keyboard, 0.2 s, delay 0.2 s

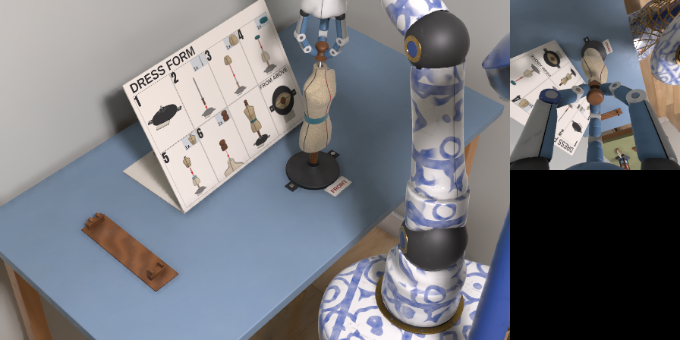R 129 956 1317, 0 100 -2, -18 -2 -98, 16, tips 0 -17 146, 15 8 146, -12 7 146. Base. Camera 1288, 0 70 72, 100 0 0

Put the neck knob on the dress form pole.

> f5 x15
